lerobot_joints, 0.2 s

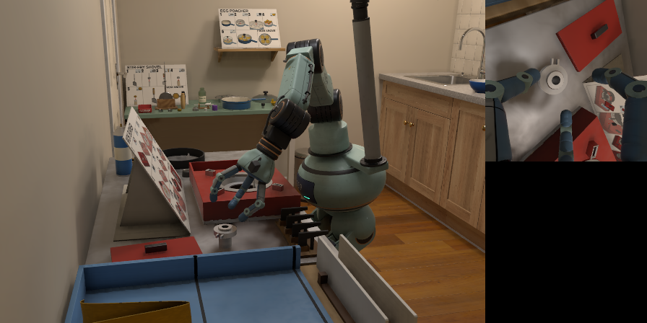R joints -56 46 64 -50 52 142, 489 521 103, 59 -1 -81, 40 -87 30, 75, tips 0 -46 146, 39 23 147, -40 23 146. Torso joints 180. Base. Camera 806 1535 535, -31 -91 -29, -95 32 0
{"j1.pos": -55.6, "j2.pos": 46.0, "j3.pos": 63.8, "j4.pos": -50.3, "j5.pos": 52.2, "j6.pos": 141.8, "grip.pos": 53, "thumb_x.pos": 0.0, "thumb_y.pos": -45.5, "thumb_z.pos": 146.3, "index_x.pos": 39.5, "index_y.pos": 22.8, "index_z.pos": 146.5, "middle_x.pos": -39.5, "middle_y.pos": 22.8, "middle_z.pos": 146.3, "t1.pos": 180.0, "forward.pos": 0.0, "left.pos": 0.0, "turn_left.pos": 0.0}

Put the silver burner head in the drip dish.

{"j1.pos": -55.5, "j2.pos": 46.4, "j3.pos": 63.8, "j4.pos": -51.0, "j5.pos": 51.6, "j6.pos": 142.4, "grip.pos": 53, "thumb_x.pos": 0.0, "thumb_y.pos": -45.7, "thumb_z.pos": 146.3, "index_x.pos": 39.8, "index_y.pos": 22.8, "index_z.pos": 146.1, "middle_x.pos": -39.7, "middle_y.pos": 23.0, "middle_z.pos": 146.3, "t1.pos": 180.0, "forward.pos": 0.1, "left.pos": 0.0, "turn_left.pos": 0.0}
